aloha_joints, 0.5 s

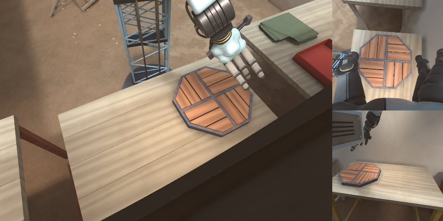R joints 25 56 44 120 -2 21 -8, 558 258 1097, -15 55 -82, 96 27 0, 152, tips 0 -93 176, 30 124 157, 0 91 178, -30 125 157. Torso joints 787. Base. Camera 983 -105 1586, -47 12 -88, 22 97 1
[0.432, 0.969, 0.763, 2.086, -0.028, 0.360, -0.145, 1.00, 0.000, -0.093, 0.176, 0.030, 0.124, 0.157, 0.000, 0.091, 0.178, -0.030, 0.125, 0.157, 0.787, 0.000, 0.000, 0.000]

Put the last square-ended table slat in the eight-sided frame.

done
